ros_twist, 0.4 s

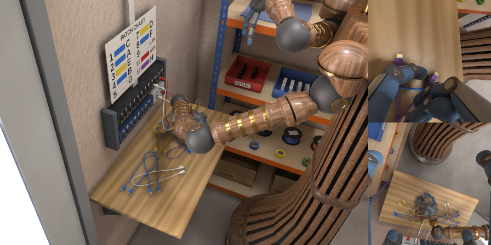R 356 -166 592, -19 15 -97, 43 90 5, 195, tips 0 -110 179, 109 0 179, 0 109 179, -109 0 179. L 537 -30 46, -41 -31 -86, -66 -55 51, 0, tips 0 -21 146, 20 0 179, 0 24 105, -20 0 179. Base. Camera 266 1226 1254, 22 -72 -66, -94 -34 5

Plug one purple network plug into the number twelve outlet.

right_twist: {linear: {x: 0.000, y: 0.000, z: 0.000}, angular: {x: 0.00, y: 0.00, z: 0.00}}
right_gripper: {position: 0.195}
right_thumb: {thumb_x: 0.000, thumb_y: 0.000, thumb_z: 0.000}
right_index: {index_x: 0.000, index_y: 0.000, index_z: 0.000}
right_middle: {middle_x: 0.000, middle_y: 0.000, middle_z: 0.000}
right_ring: {ring_x: 0.000, ring_y: 0.000, ring_z: 0.000}
left_twist: {linear: {x: -0.026, y: 0.018, z: -0.040}, angular: {x: 0.01, y: -0.04, z: -0.02}}
left_gripper: {position: 0.000}
left_thumb: {thumb_x: 0.000, thumb_y: -0.001, thumb_z: 0.002}
left_index: {index_x: 0.000, index_y: 0.000, index_z: 0.000}
left_middle: {middle_x: 0.000, middle_y: 0.000, middle_z: 0.000}
left_ring: {ring_x: 0.000, ring_y: 0.000, ring_z: 0.000}
cmd_vel: {linear: {x: 0.000, y: 0.000}, angular: {z: 0.000}}
